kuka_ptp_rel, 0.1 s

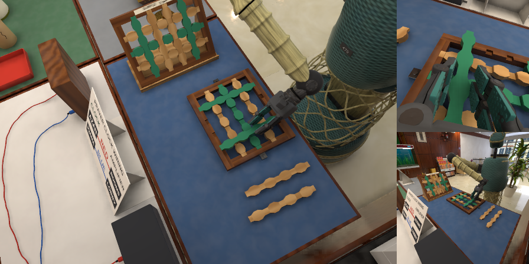R joints 113 16 62 131 41 86 127, 638 79 76, 83 2 -56, 0 -100 -5, 33. Torso joints 473. Camera 978 395 1036, -13 -39 -91, -88 47 -7

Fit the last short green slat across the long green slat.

PTP_REL {A1 -0.11, A2 -0.18, A3 -0.14, A4 0.20, A5 -0.15, A6 0.43, A7 0.50}
GRIP(23.3)
